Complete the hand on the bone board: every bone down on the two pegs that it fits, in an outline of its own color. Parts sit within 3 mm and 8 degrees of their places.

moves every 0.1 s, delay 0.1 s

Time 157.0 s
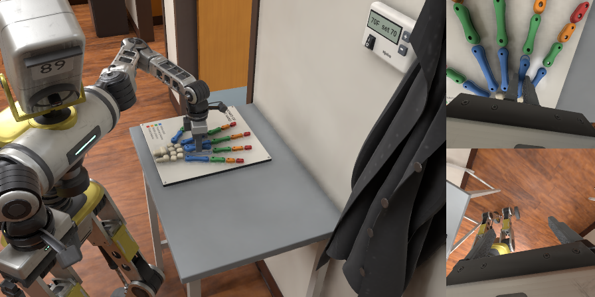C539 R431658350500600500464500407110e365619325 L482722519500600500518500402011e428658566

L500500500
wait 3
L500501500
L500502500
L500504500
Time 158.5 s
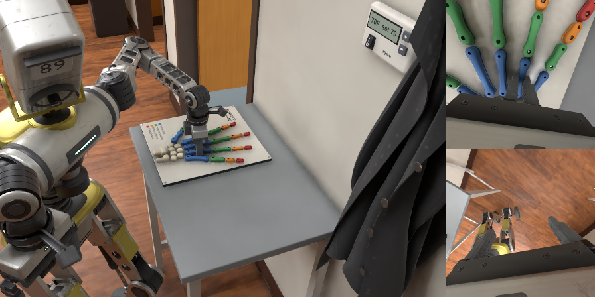C539 R431658350500600500464500407110e365619325 L482726519500600500518500402011e429658566

L500501500500500500510
L500501500500500500508
hold
hold
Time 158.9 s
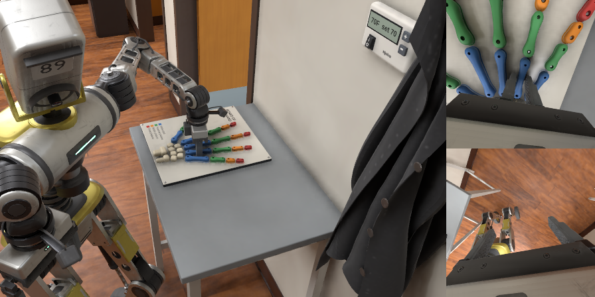C539 R431658350500600500464500407110e365619325 L482726519500600500518500402019e429658566

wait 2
L500490500
L500480500e494504500
L500477500e494505500
L500476500e497503500
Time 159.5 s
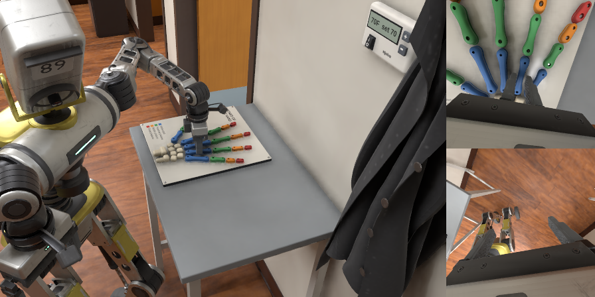C539 R431658350500600500464500407110e365619325 L482720519500600500518500402019e427659566

L500470500e500501500
L500464500500500501540e503503500
L500464500500500500540
L500469500500500500540
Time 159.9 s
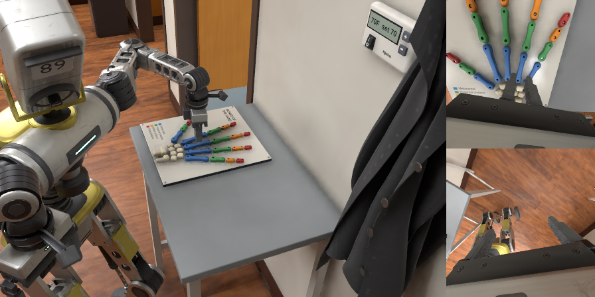C539 R431658350500600500464500407110e365619325 L482706519500600500518500402034e427660565

L500480500500500501540e504493502
L500489500500500501540e502492502
L500496500500500500539
hold
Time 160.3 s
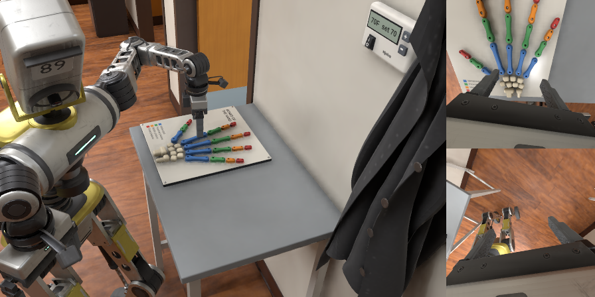C539 R431659350500600500464500407110e365619325 L482698519500600500518500402110e429658566

hold
hold
hold
hold
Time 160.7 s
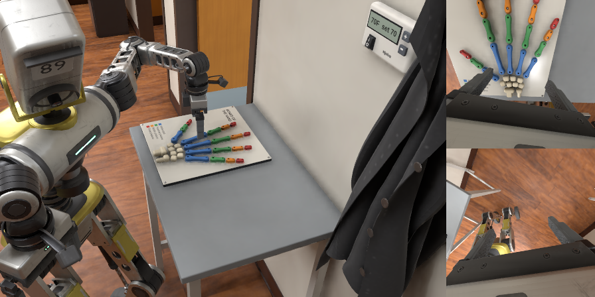C539 R431658350500600500464500407110e365619325 L482698519500600500518500402110e429658566

hold
hold
hold
hold
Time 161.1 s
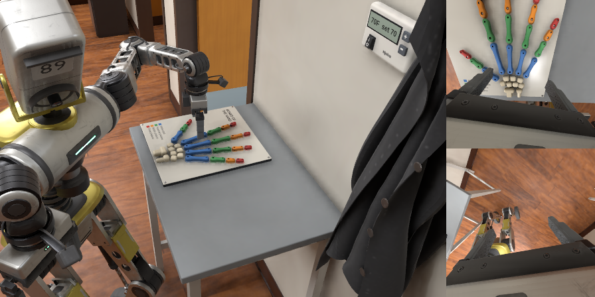C539 R431658350500600500464500407110e365619325 L482698519500600500518500402110e429658566

done
